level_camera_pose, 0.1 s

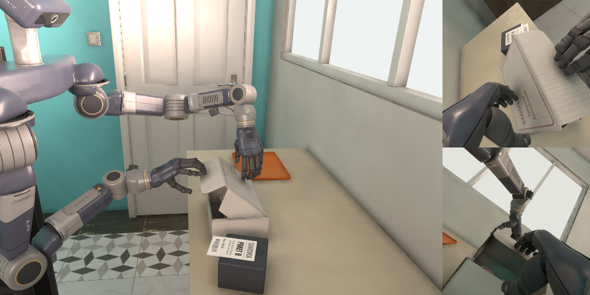R -74 466 933, 83 52 18, 51 -85 11, 68, tips 15 5 124, 21 89 125, 4 88 125, -12 89 122, -27 88 110. L 73 449 991, -8 95 29, -27 -30 91, 69, tips 15 -5 124, 21 -89 126, 4 -88 125, -12 -89 122, -28 -91 109. Base. Camera 599, 1 36 93, 100 -2 0
R482617483583552518551415511068t500500500i500500500m500500500r500500500l500500500 L518612498492595529473470591069t500500500i500500500m500500500r500500500l500500500 B500500500

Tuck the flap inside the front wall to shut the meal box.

R484620484583553518551415511068m500501501r500499500l499503499 L518613498491595530473469591069i501499500
